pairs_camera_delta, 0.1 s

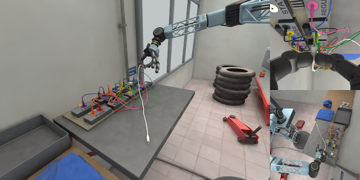R 66 -166 911, -43 89 -17, 72 23 -65, 2, tips 0 -15 159, 30 96 175, 0 9 161, -30 96 175. Base. Camera 378, -5 -92 -39

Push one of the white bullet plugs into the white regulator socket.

position x=-11 y=+37 z=+21 rotation rx=-2.1 ry=+0.4 rz=+3.2 grip=-2 thumb thumb_x=+0 thumb_y=+12 thumb_z=-8 index index_x=+0 index_y=-1 index_z=+0 middle middle_x=+0 middle_y=-19 middle_z=-13 ring ring_x=+0 ring_y=-1 ring_z=+0 | base forward=+0 left=+0 turn_left=+0.0
